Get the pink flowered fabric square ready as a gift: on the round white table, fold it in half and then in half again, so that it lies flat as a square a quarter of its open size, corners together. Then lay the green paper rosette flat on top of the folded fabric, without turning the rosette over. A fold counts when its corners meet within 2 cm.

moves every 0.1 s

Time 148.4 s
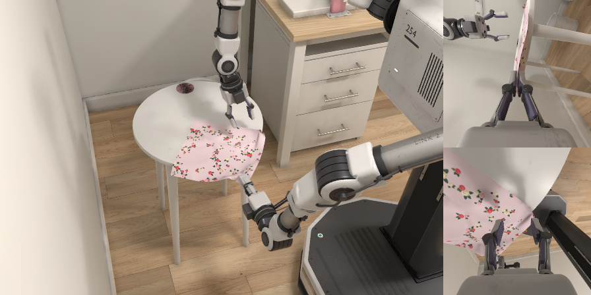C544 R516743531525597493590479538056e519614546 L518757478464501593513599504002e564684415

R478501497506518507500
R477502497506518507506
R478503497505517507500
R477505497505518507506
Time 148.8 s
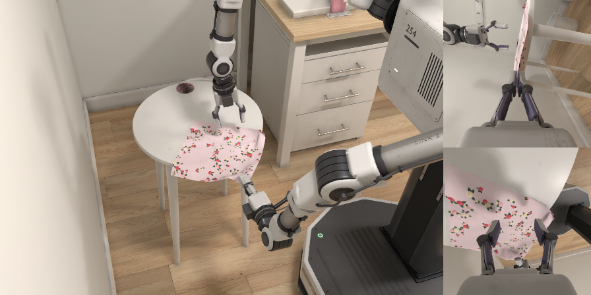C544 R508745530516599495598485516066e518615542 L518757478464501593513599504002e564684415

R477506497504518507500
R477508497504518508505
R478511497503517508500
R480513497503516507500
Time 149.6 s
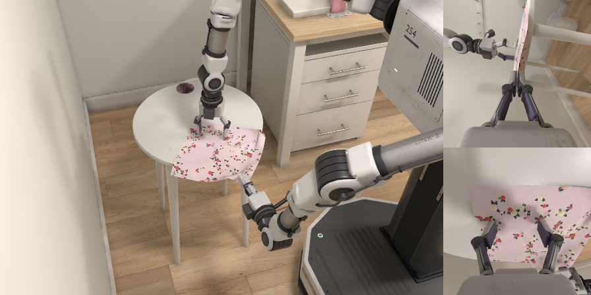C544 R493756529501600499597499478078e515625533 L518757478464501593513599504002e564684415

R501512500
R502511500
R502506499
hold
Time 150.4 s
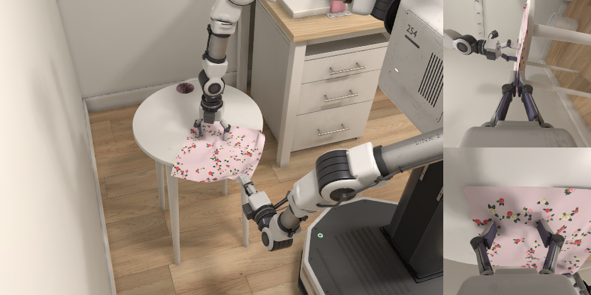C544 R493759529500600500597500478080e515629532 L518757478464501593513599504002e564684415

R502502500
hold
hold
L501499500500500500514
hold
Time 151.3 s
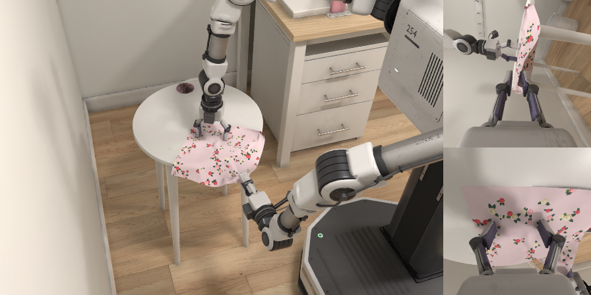C544 R493759529500600500597500478080e515629532 L518757478464501593513599504020e564684415

R494502518500498500500 L501499496500500500504
R491502525500497500500 L502499494
R491502527500497501500 L503499492
R494502520 L503499493
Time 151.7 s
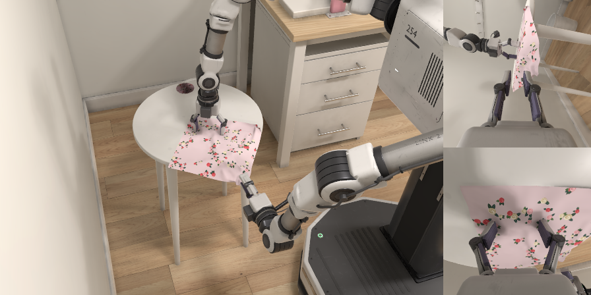C544 R490759537500600499598500481080e515630538 L518757476464501593514599504024e564683414

R497502510
hold
R501502501501499500500
hold
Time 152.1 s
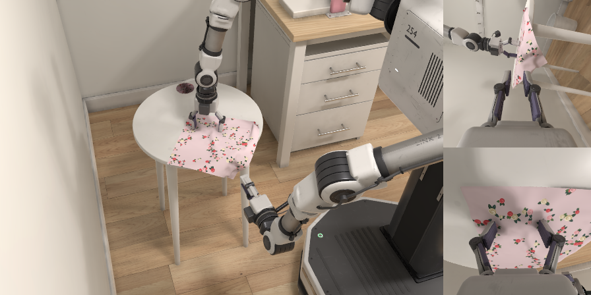C544 R489759539500600499598500481080e516631540 L519757475464501593514599504024e564683413

hold
hold
hold
hold
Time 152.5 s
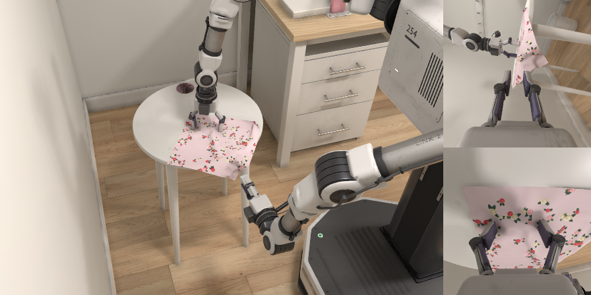C544 R489759539500600500598500482080e516631540 L519757475464501593514599504024e564683413

hold
R496502510500499501500 L504495487496500499503
R491502519500497501500 L507490474492500498504
R486502524500493501500 L510485463489500497500
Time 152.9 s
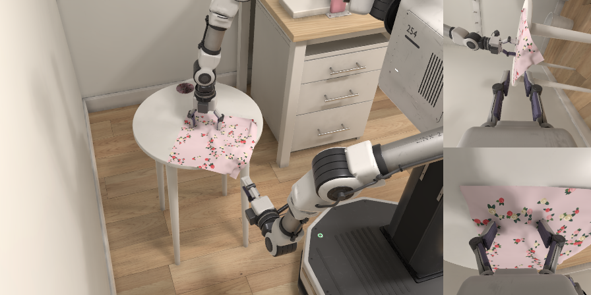C544 R487759542500600499599500484080e516631542 L520756470464506593515599499028e560677411

R484502524500490500500 L512484459488500496503
R483502523501489500500 L513482454487501496500
R482502523501489501500 L513481451486501495500
R481501520500486501500 L514480448485501495500
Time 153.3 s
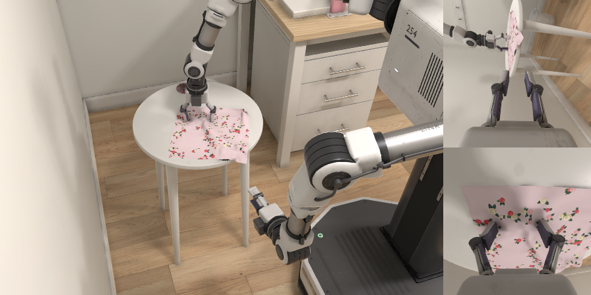C544 R480759551501600500600499497080e517635546 L524749453464524590520596482031e553658401

R479501517500484501500 L515480447484501495505
R477502513500481501500 L515480446484501495500
R477502511501480501500 L515480447484501495500
R478501507500479502500 L514481451485501495500
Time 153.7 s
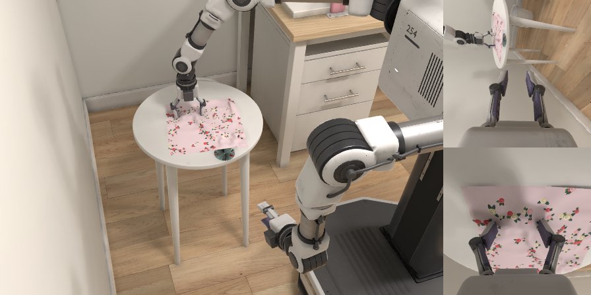C544 R472759556501600499598499517080e517642547 L529743434466543584526590465036e552639388

R481501504500480502500 L512483455486501496504
R482502501500480501500 L511485459488501496500
R484502500500481501500 L510487466490500496500
R490501499500487501500 L506492479493500497500
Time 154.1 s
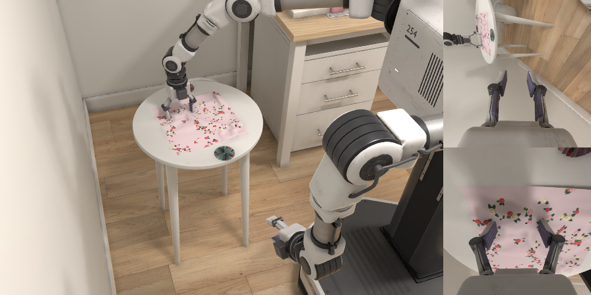C544 R464759558501600500589499546080e517649545 L534736416469560574531580448040e556625377

hold
hold
L501500500
hold
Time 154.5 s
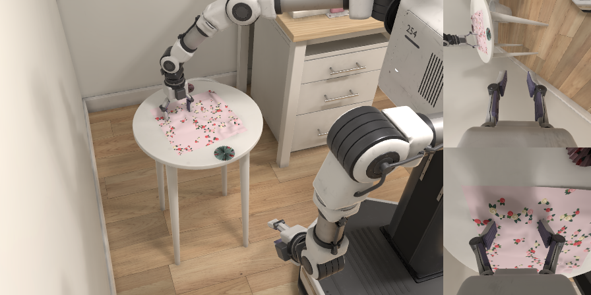C544 R463759558500600500587500550080e518650545 L534735414470562572532578446040e556623376

hold
hold
L500500500
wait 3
R501491500
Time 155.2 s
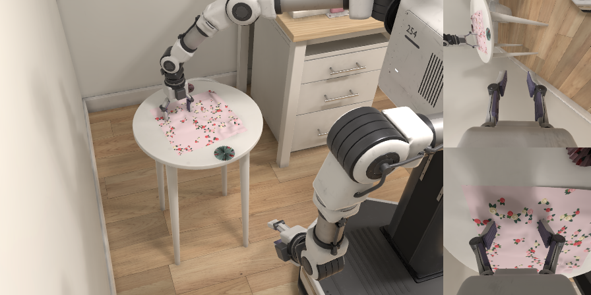C544 R463759558500600500587500550080e518650545 L534735414470562572532578446040e556623375

R501480501500501500496
R504467504500506501500
R509461507500513500491
R515460513500525500500
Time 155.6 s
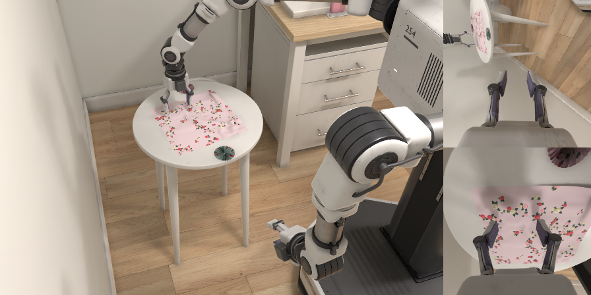C544 R463751559500600500589500546073e517637548 L534736414471562572532578446040e556623375

R520464519500534499493
R522470522500539500500
R523474523500540499493
R523477523500541499500
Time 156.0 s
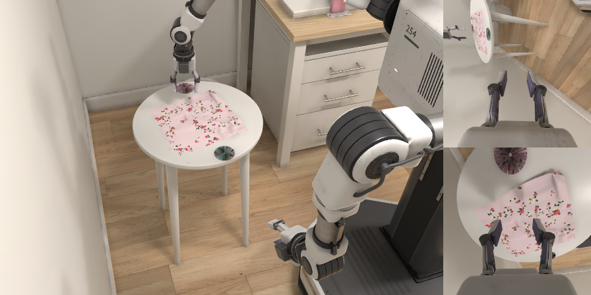C544 R470738566499600500600501502060e522622560 L534735414470562572532578446040e556623375

R523478523500541499494
R523479523500541499500
R524479523500541499493
R524479523501541499500
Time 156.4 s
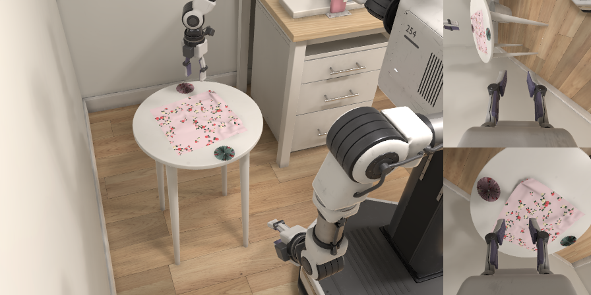C544 R480729576499600499582500443042e531614574 L534735414471562572532578446040e557623375

R523481523501541499493
R523482523501541499500
R524484523500541499494
R524486523500541499500
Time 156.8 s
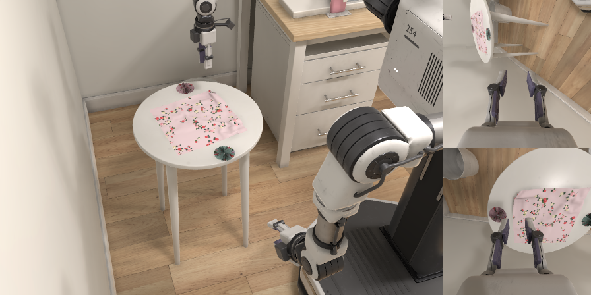C544 R488723585499600500541500409028e544611589 L534735414470562572532578446040e557623375

R522488522500539499500
R515492515501526499500
R508496506
hold
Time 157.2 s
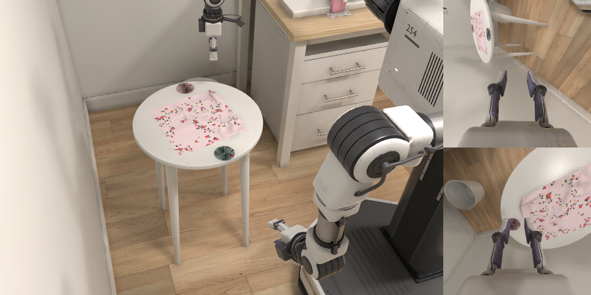C544 R493720591500600500505500400028e554614599 L535735414470562572531578446040e557623375

hold
hold
hold
hold
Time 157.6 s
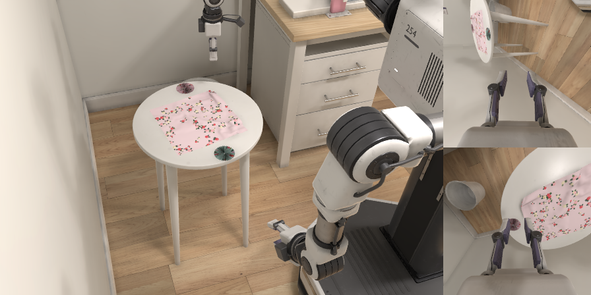C544 R493720591500600500505500400028e554614598 L534735414470562572532578446040e557623375

R503497500
hold
hold
hold
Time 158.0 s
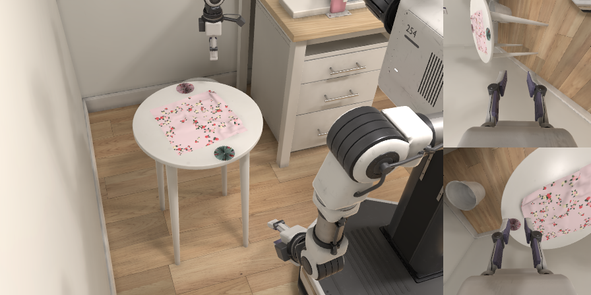C544 R494719591500600500505500400028e554614599 L534735414470562572532578446040e557623375

R502499500 L501500499
R502503500e498504498 L501504499e500506500
R502510500e498511499 L501511500e500513501
R502518500e498520498 L501519500e499521501
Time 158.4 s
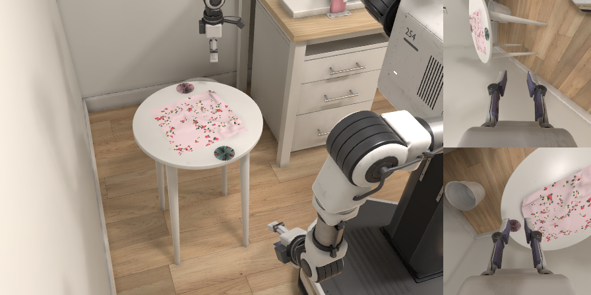C544 R494721591500600500505500400028e554616599 L534738414470562572532578446040e557625375

R502525500e496524497 L501526500e499528501
R501530500e493525495 L501530499e499532500
R501528499e494525496 L501529499e499531500
R501525499e496524497 L501526500e499528501
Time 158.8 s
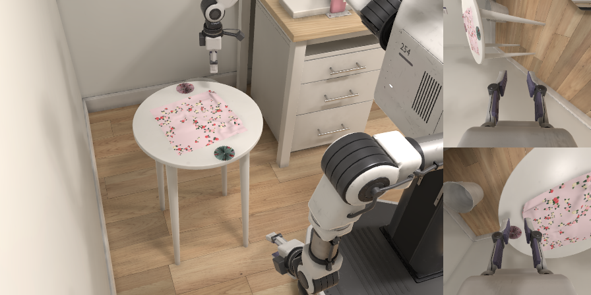C544 R494734591500600500505500400028e553626598 L534750414471562572532578446040e556636375

R502523499e498524498 L501524500e499526501
R502522500e498524498 L501523500e500526501
R502520500e500524500 L501521500e500524500
R502514499e502521501 L501516500e500518500
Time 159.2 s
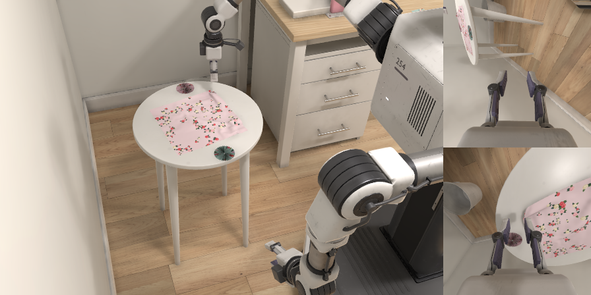C544 R494742592500600500505500400028e554636598 L534758414470562572532578446040e556646375

R502507499
hold
L501499499
hold
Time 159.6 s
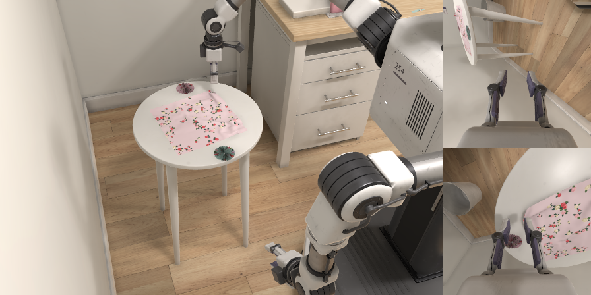C544 R494744591500600500505500400028e554639599 L534760414470562572532578446040e557648375

hold
hold
R501506495500500501496
R500513490
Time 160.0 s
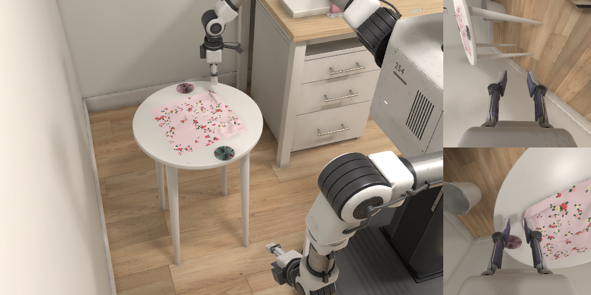C544 R494746590500600500505500400024e554639598 L534760414470562572532578446040e557648375

R500517490
R501516493
R502515497
R502513499
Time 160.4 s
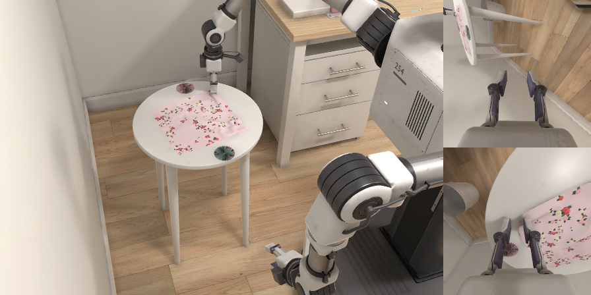C544 R494753588500600500505500400024e547640593 L534760414470562572532578446040e557648375

R501511500
R501510499500500500492
R501506499
R501501498500500500488
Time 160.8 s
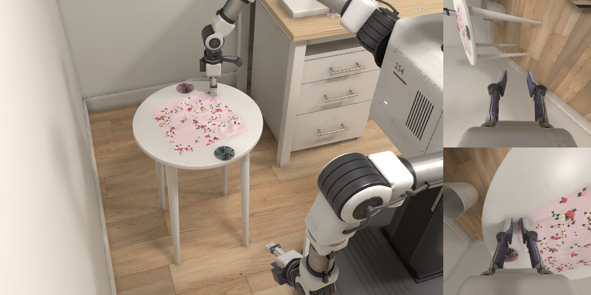C544 R493757588500600500505500400013e544641590 L534760414470562572532578446040e557648375

R502499498
R502499497500500500492
R502499497
hold
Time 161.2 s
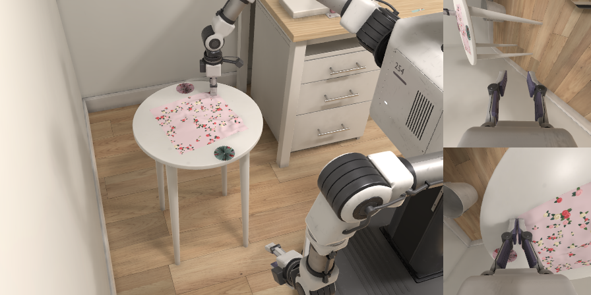C544 R494757587500600500505500400001e543641590 L534761414470562572532578446040e557648375

hold
R502499499
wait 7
R501499499500500500512
R501498499
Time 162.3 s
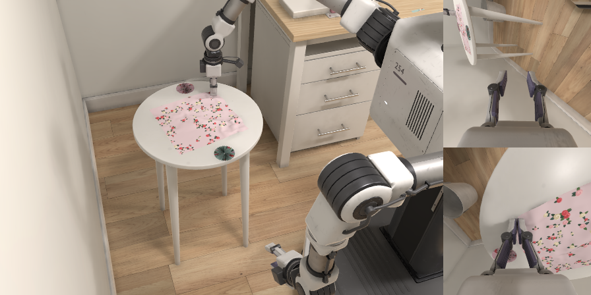C544 R494757587500600500505500400007e543641590 L534760414470562572532578446040e557648375

hold
hold
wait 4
R502490500500500501504
R501482499500500501506
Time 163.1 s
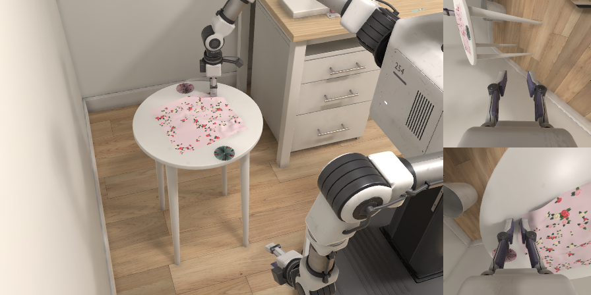C544 R494756587500600500505500400016e544641591 L534761414470562572532578446040e557648375

R500478493500497500500
R498482487500494500500
R498493482500494500500
R498503482
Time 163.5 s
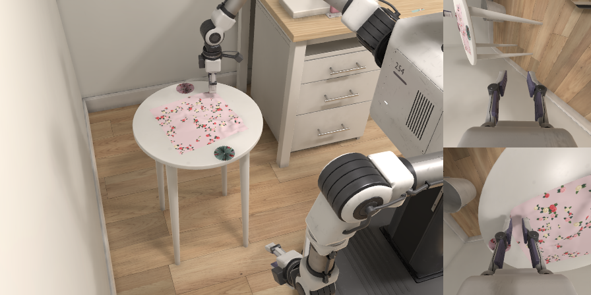C544 R492750583499600500511500401020e546637591 L534760414470562572532578446040e557648375

R499511487
R500514493500500500500
R501514497
R502511499500500500507
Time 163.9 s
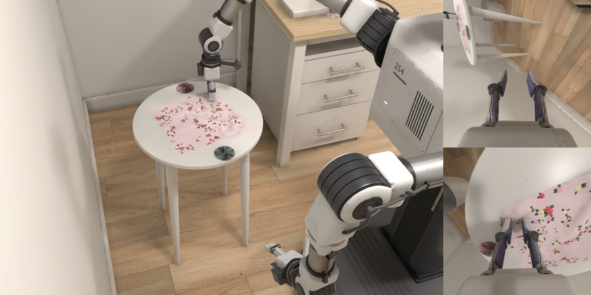C544 R492755579500600500511500401020e540638585 L534761414470562572532578446040e556648375

R502506501
R501502503500500500515
R501501504
R501501505500500500508
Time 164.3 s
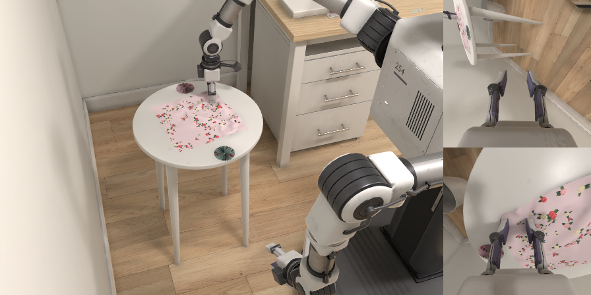C544 R492757580500600500512500401034e539639585 L534760414470562572532578446040e557648375

R501501505
R501501505500500500507
R501501505
R502501505
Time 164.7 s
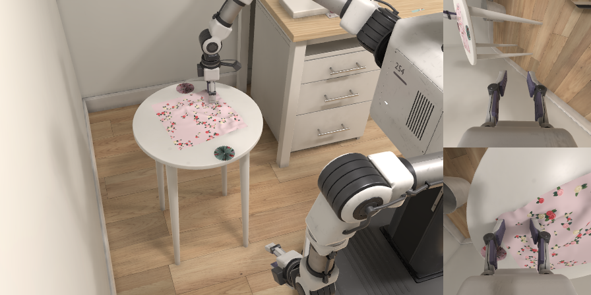C544 R492757582500600500511500401049e539640585 L534761414470562572532578446040e556648375

hold
hold
hold
R502500500504500501500
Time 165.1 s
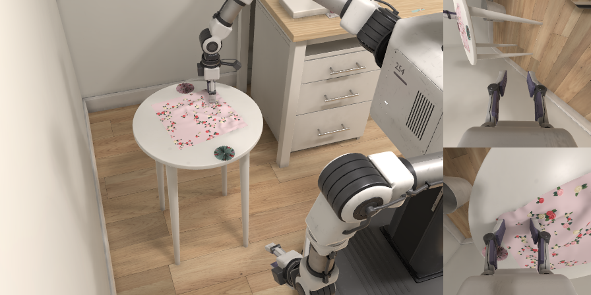C544 R492757583500600500511500401049e540640586 L534760414470562572532578446040e556648375

R502499500507500501507
hold
R501501499503500500512
R501501499
